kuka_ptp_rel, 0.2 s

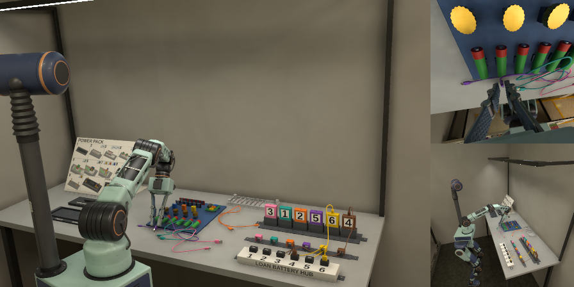R joints -24 69 18 48 -10 98 13, 468 286 887, -50 -23 -83, 42 -91 0, 16. Torso joints 360. Base. Camera -613 -987 1644, 74 63 -26, 64 -77 -6

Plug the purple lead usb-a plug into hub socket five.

PTP_REL {A1 0.01, A2 0.32, A3 -0.05, A4 0.04, A5 0.00, A6 -0.18, A7 -0.04}
